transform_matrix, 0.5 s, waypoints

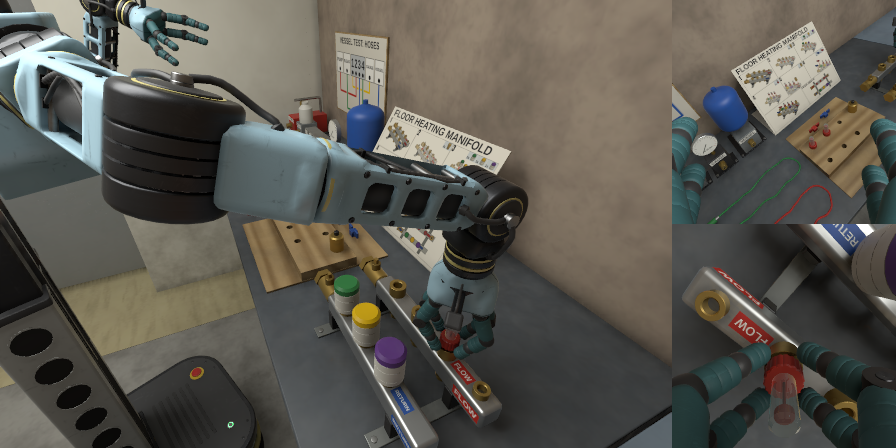R 358 -636 106, -1 1 -100, -37 93 1, 17, tips 18 -16 131, 19 16 131, -19 17 131, -19 -17 131. L 398 154 449, 54 -72 -44, -84 -49 -24, 112, tips 19 66 131, 19 -66 131, -19 -66 131, -19 66 131. Base. Camera 24 -773 514, 56 63 -54, 73 -68 -4
right matrix: -0.928 -0.373 -0.006 0.358 -0.373 0.928 0.010 -0.636 0.002 0.012 -1.000 0.106; gripper: 0.017; thumb: 0.018 -0.016 0.131; index: 0.019 0.016 0.131; middle: -0.019 0.017 0.131; ring: -0.019 -0.017 0.131
left matrix: 0.044 -0.838 0.543 0.398 -0.494 -0.491 -0.718 0.154 0.868 -0.237 -0.436 0.449; gripper: 0.112; thumb: 0.019 0.066 0.131; index: 0.019 -0.066 0.131; middle: -0.019 -0.066 0.131; ring: -0.019 0.066 0.131
base: 0.000 0.000 0.000

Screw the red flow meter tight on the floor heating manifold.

right matrix: -0.544 -0.839 -0.002 0.357 -0.839 0.544 0.011 -0.635 -0.008 0.008 -1.000 0.106; thumb: 0.018 -0.017 0.131; index: 0.019 0.017 0.131
left matrix: 0.043 -0.838 0.544 0.398 -0.494 -0.491 -0.718 0.154 0.868 -0.238 -0.435 0.449
